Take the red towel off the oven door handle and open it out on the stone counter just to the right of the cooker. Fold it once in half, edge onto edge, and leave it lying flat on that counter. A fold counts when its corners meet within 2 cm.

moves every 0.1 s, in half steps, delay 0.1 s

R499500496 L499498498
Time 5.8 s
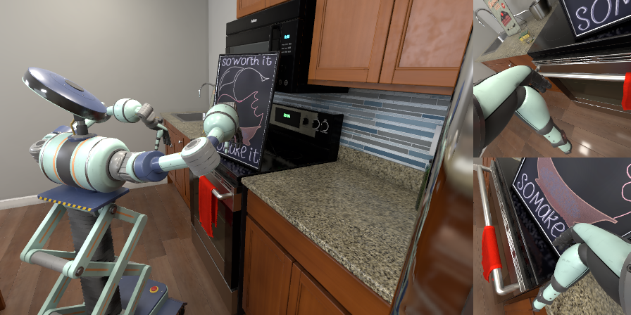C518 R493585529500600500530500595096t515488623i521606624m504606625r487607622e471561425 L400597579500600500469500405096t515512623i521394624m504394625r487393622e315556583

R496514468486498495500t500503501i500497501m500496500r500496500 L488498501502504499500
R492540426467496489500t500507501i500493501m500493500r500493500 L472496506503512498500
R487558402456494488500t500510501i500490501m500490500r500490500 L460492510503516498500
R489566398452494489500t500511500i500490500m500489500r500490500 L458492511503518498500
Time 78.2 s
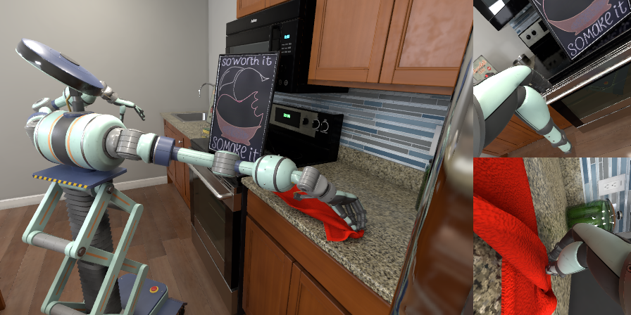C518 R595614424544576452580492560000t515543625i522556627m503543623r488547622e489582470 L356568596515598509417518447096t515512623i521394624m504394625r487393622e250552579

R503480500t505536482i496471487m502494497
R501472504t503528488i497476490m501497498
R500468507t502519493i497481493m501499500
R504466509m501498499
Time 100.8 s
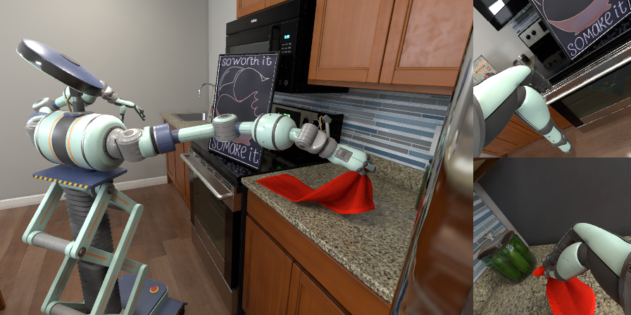C518 R603566440573553543550501413000t515538625i523549625m507553626r490543555e487549485 L356568596515598510417517447096t515512623i521394624m504394625r487393622e250552579

R498454534502500496500
R498456534
R499456533502500499500
R498456531500500497500
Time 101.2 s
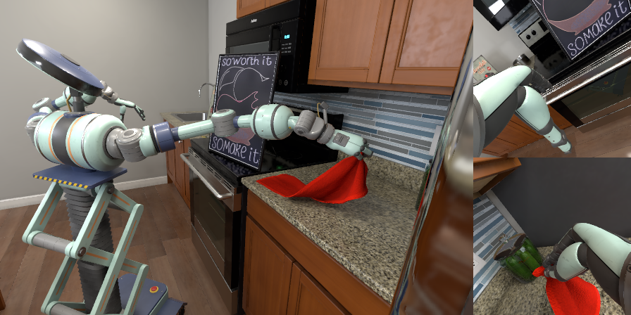C518 R603557449574551543550500413000t515538625i523549625m507553626r490543555e485545489 L356568596515598509417517447096t515512623i521394624m504394625r487393622e250552579

R498458531502498496500
R498474517
hold
hold
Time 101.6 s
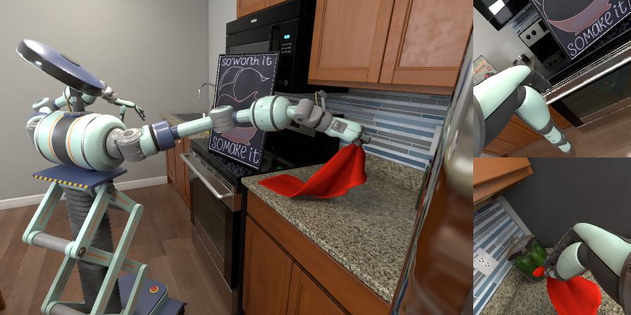C518 R603550454575550544551500414000t515538625i523549625m507552626r490543555e484543491 L356568596515598509417517447096t515512623i521394624m504394625r487393622e250552579

hold
hold
hold
hold
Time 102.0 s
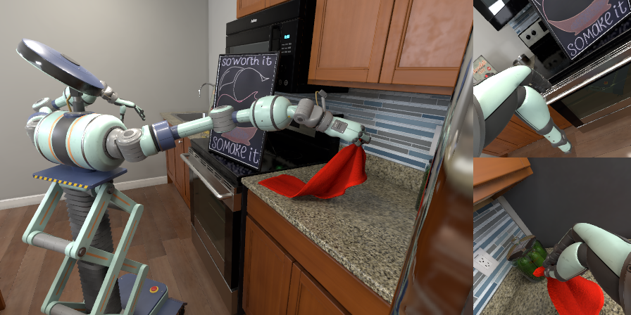C518 R603550454575550544551500414000t515538625i523549625m507552626r490543555e484544491 L356568596515598509417518447096t515512623i521394624m504394625r487393622e250552579

hold
hold
hold
hold
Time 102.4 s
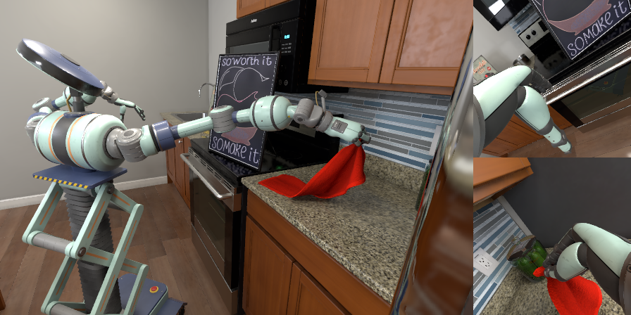C518 R603550454575549544551500414000t515538625i523549625m507552626r490543555e484544491 L356568596515598509417517447096t515512623i521394624m504394625r487393622e250552579

R507522490502502499500
R517544482e508526497
R522554479502500496500e508528491
R522554479502500496500
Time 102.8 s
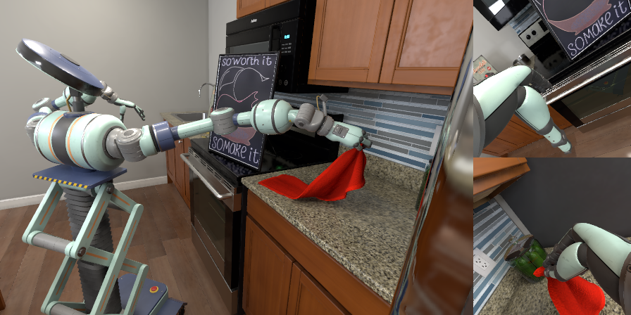C518 R606556452576548544550500413000t515538625i523549625m507552626r490543555e486547488 L356568596515598509417518447096t515512623i521394624m504394625r487393622e249552578

R517552480502500496500
R513548478
R511550474
R507550472502500499500
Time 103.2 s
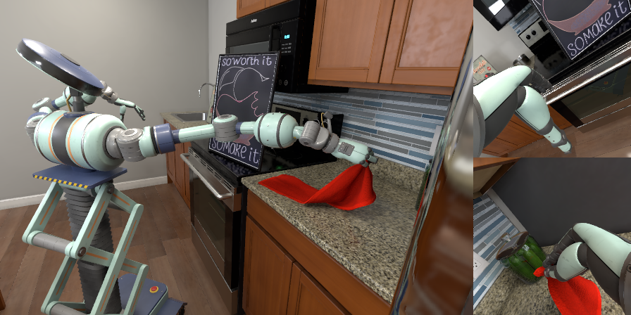C518 R610568448577546544550500413000t515538625i523549625m507552626r490543555e488554482 L356568596515598509417518447096t515512623i521394624m504394625r487393622e249552579

R503546470
R499544468
R492540466500502500500
R486534461
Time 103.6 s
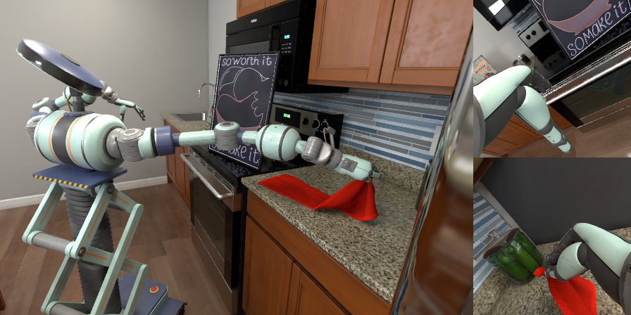C518 R611578441577545544550500413000t515538625i523549625m507552626r490543555e489559478 L356568596515598509417518447096t515512623i521394624m504394625r487393622e250552579

R478526457502502499500
R471520451502504499500
R467518452500504500500
R467516452500504500500
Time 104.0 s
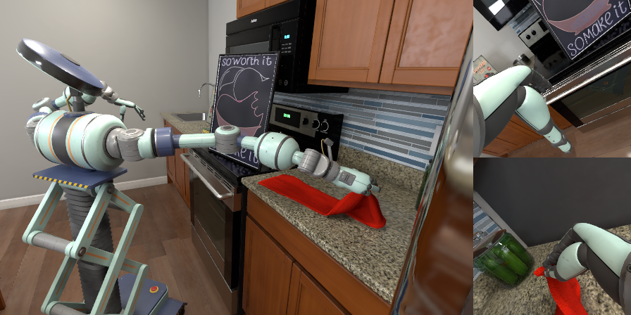C518 R606584432579545543548500412000t515538625i523549625m507552626r490543555e490561478 L356568596515598509417517447096t515512623i521394624m504394625r487393622e250552579

R467516452502504499500
R470514453502504499500
R482508469
hold
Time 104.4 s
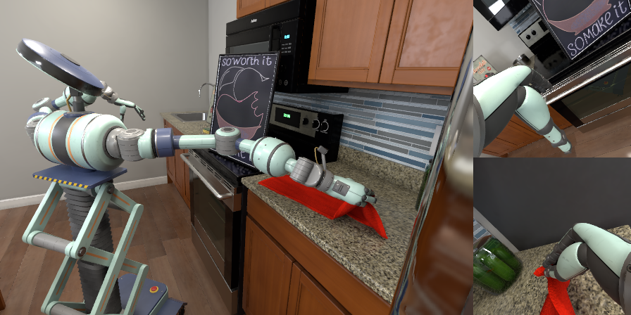C518 R599587422580544540545500411000t515538625i523548625m507553626r490543555e490562477 L356568596515598509417517447096t515512623i521394624m504394625r487393622e250552579

R499500498
hold
hold
hold
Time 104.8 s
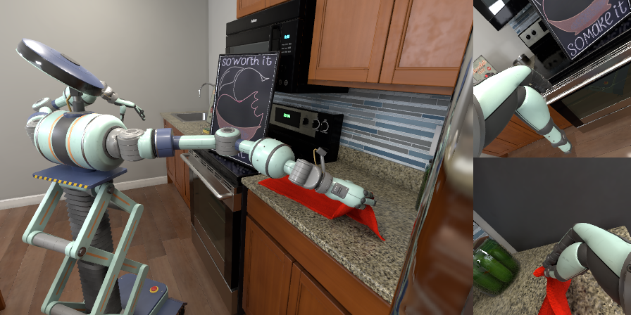C518 R599588422580544541545500411000t515538625i523548625m507553626r490543555e490562477 L356568596515598509417517447096t515512623i521394624m504394625r487393622e250552579

R486502481
R471506464e500496507
R466510458
R467510459499500498500
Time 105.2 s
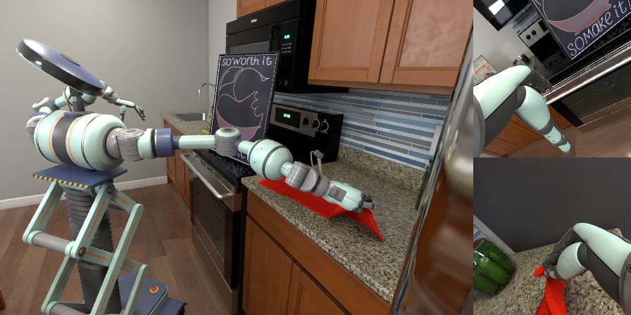C518 R594589416580544541545500411000t515538625i523548625m507553626r490543555e490562475 L356568596515598510417518447096t515512623i521394624m504394625r487393622e250552579

R469510461
R468510464
R469510465
R469512465
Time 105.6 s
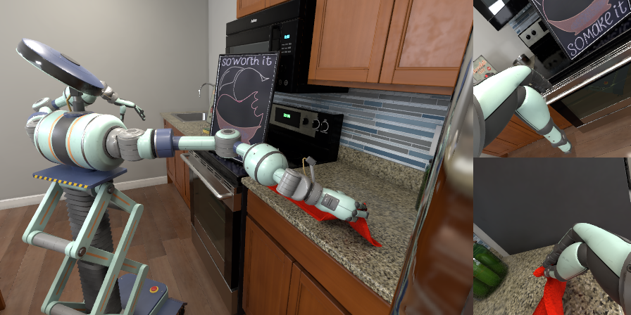C518 R587591408580544540545499411000t515538625i523548625m507552626r490543555e490563473 L356568596515598509417517447096t515512623i521394624m504394625r487393622e250552579

R469514465
R471516467
R470516470
R471514471
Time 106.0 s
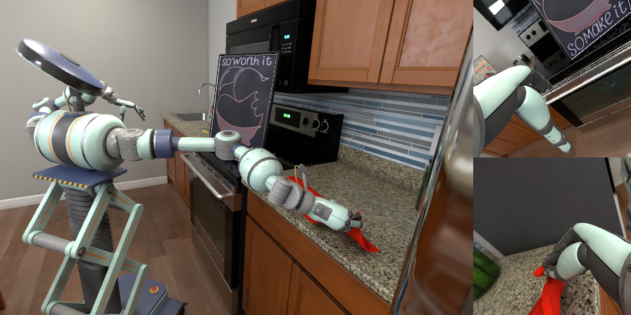C518 R580595402580544540545500411000t515538625i523548625m507552626r490543555e490564470 L356568596515598509417517447096t515512623i521394624m504394625r487393622e250552579

R483508480
hold
hold
hold
hold
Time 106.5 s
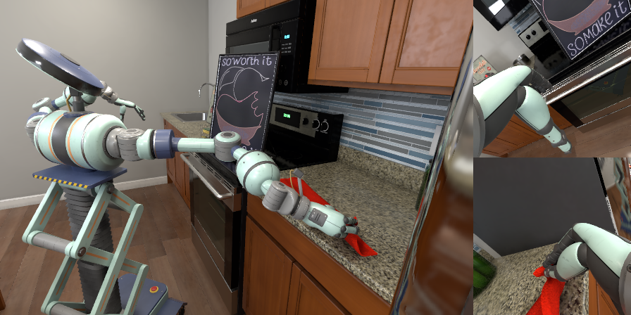C518 R578596400580544540545500411000t515538625i523548625m507552626r490543555e490564469 L356568596515598509417517447096t515512623i521394624m504394625r487393622e250552579

hold
R502500499
hold
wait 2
R490514490502500496500
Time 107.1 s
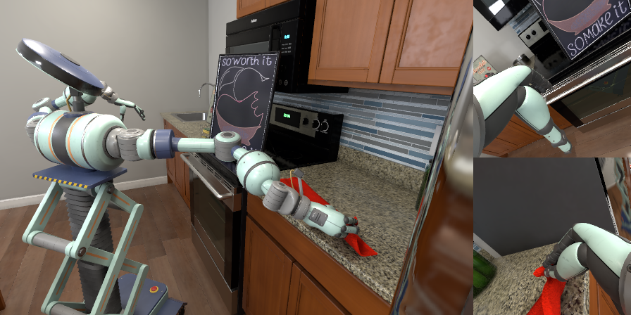C518 R578596400580544540545500411000t515538625i523548625m507552626r490543555e490564469 L356568596515598509417517447096t515512623i521394624m504394625r487393622e250552579

R479528481505500494500
R473534477505498494500
R475534479504498492500 L499498496
R477534479504500492500
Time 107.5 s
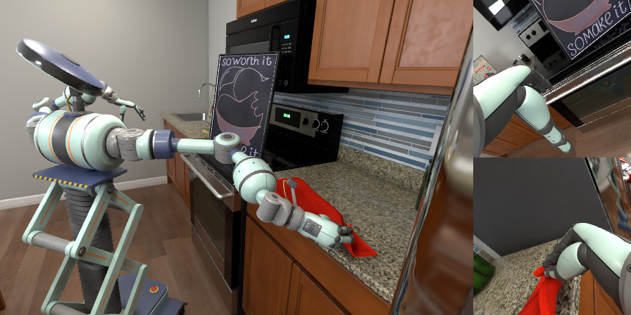C518 R573603396582538542546500411000t515538625i523548625m507552626r490543555e490566465 L356568596515598510417518448096t515512623i521394624m504394625r487393622e250552579

R479532481504500495500
R479528481504500495500
R479528481504500495500
R479528481504500495500
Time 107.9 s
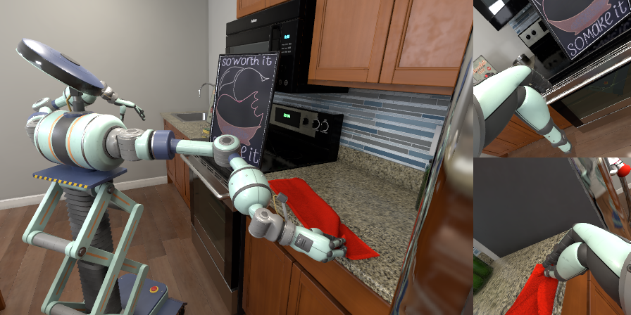C518 R569609393584533543546500411000t515538625i523548625m507552626r490543555e489567460 L356568596515598509417517447096t515512623i521394624m504394625r487393622e249552579

R481524484504500495500
R488514491502500496500
hold
R500500497
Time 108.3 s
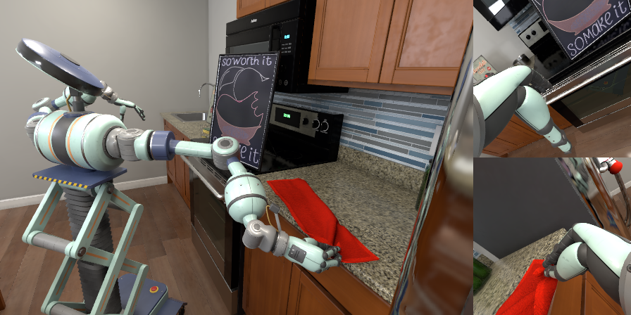C518 R566613391585530544546500411000t515538625i523548625m507552626r490543555e489568457 L356568596515598509417517447096t515512623i521394624m504394625r487393622e249552579

R500500497
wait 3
R499500496
hold
hold
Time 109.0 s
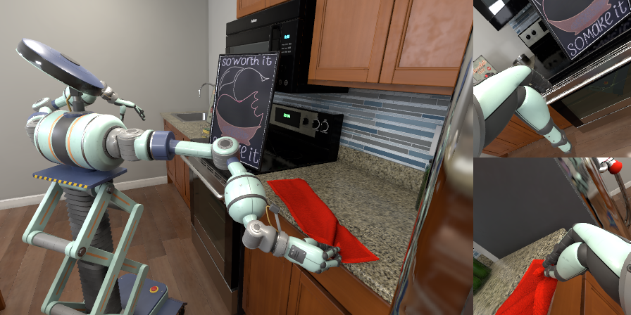C518 R566613390585531544546500411000t515538625i523548625m507552626r490543555e489568457 L356568596515598509417518447096t515512623i521394624m504394625r487393622e249552579

hold
hold
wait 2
Rt501512495i499499499m499496497r500499502
Rt501498499i501511502m499508499r500497506
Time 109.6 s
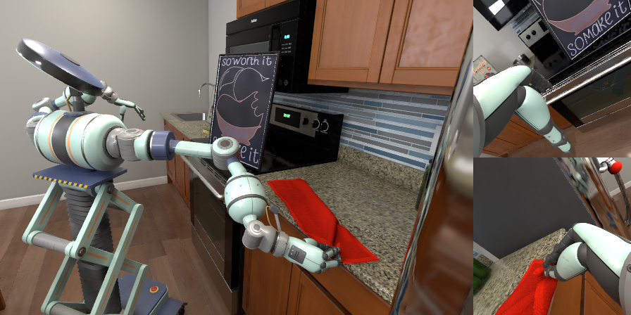C518 R566613390585531544546500411000t515538625i523548625m507552626r490543555e489568457 L356568596515598509417518447096t515512623i521394624m504394625r487393622e249552579

Rt500487499i501519501m499516499r500499507
Rt500485500i501520501m499517500r500498508
Ri500516499m500512500
Rt500495500i500507498m500504500r500499503
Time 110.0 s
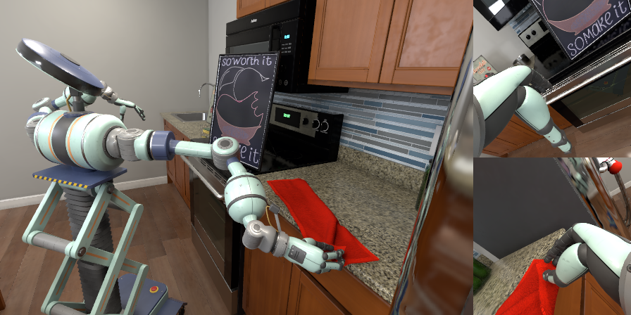C518 R566613390585531544546500411027t515526624i524566627m506569625r490540564e489568457 L356568596515598509417518447096t515512623i521394624m504394625r487393622e249552579

Rt500499500i500502499
hold
hold
hold
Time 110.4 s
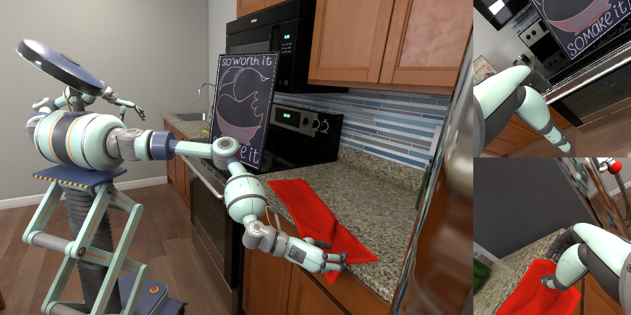C518 R566613390585531544546500411032t515523624i524570625m506571625r490540566e489568457 L356568596515598509417518447096t515512623i521394624m504394625r487393622e249552579

hold
R498498497
hold
hold
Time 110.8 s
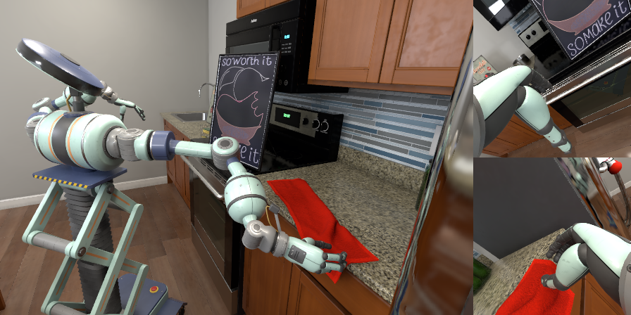C518 R566613390585531544546500411032t515523624i524570625m506570625r490540566e489568457 L356568596515598509417517447096t515512623i521394624m504394625r487393622e249552579

R498494497
R496488495
R494480495
R492474493
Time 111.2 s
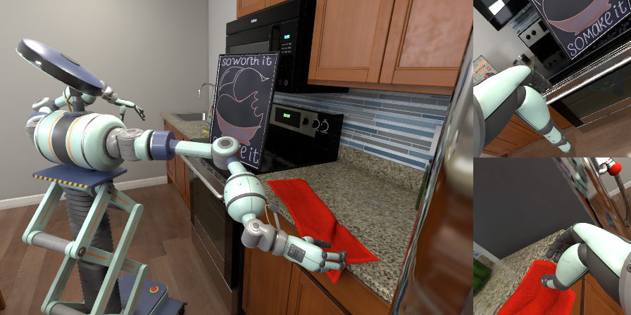C518 R565611390585531544546500411032t515523624i524570625m506570625r490540566e489567458 L356568596515598509417517447096t515512623i521394624m504394625r487393622e249552579

R495470496497502502500
R498466504493506508500
R506464515487510512500
R514460522483514518500
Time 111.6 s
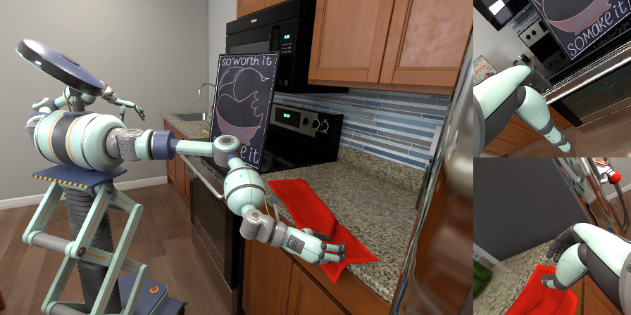C518 R564604390585536539543498410032t515523624i524570625m506570625r490540566e490566465 L356568596515598510417518447096t515512623i521394624m504394625r487393622e249552579

R517460527480516520500
R516462525480516520500
R511476514487510512500
R504492502495504504500
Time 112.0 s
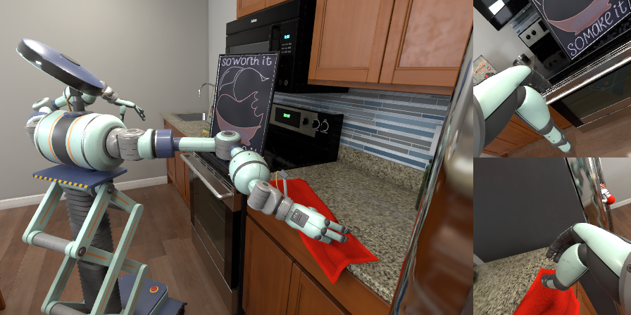C518 R568596396582552524533490406032t515523624i524570625m506570625r490540566e490565478 L356568596515598509417517447096t515512623i521394624m504394625r487393622e249552579

hold
hold
hold
hold
